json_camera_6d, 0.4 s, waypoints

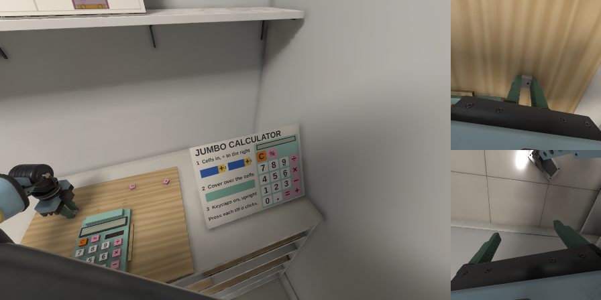R 333 845 544, 0 75 66, -64 -51 58, 110. L -572 232 673, 0 75 66, -17 -65 74, 20. Base. Head 12 41. Camera 1440, 0 -76 -66
{"right": {"position": [0.333, 0.845, 0.544], "rotation": [-0.769, 0.422, -0.480, -0.639, -0.508, 0.578], "gripper": 0.110}, "left": {"position": [-0.572, 0.232, 0.673], "rotation": [-0.985, 0.118, -0.127, -0.174, -0.653, 0.737], "gripper": 0.020}, "base": [0.000, 0.000, 0.000], "head": [0.210, 0.715]}

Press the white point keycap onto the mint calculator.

{"right": {"position": [0.333, 0.845, 0.543], "rotation": [-0.769, 0.422, -0.480, -0.639, -0.508, 0.578], "gripper": 0.110}, "left": {"position": [-0.572, 0.226, 0.668], "rotation": [-0.986, 0.114, -0.124, -0.169, -0.654, 0.737], "gripper": 0.000}, "base": [0.000, 0.000, 0.000], "head": [0.210, 0.715]}
